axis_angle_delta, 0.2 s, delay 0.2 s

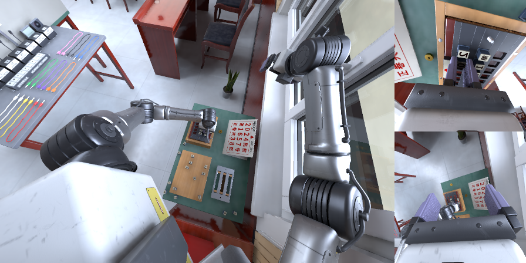R 633 205 517, 35 45 -82, 57 -80 -19, 94. L 416 283 99, 0 0 -100, -67 75 0, 16. Base. Head 57 68. Camera 191 48 874, 20 31 -93, 84 -54 0

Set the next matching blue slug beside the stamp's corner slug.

right position: 0.0 0.0 0.0
left position: -0.1 -0.1 -0.3; rotation: 0.98 0.14 -0.15 0.1; gripper: 0.7
base: 0.0 0.0 0.0
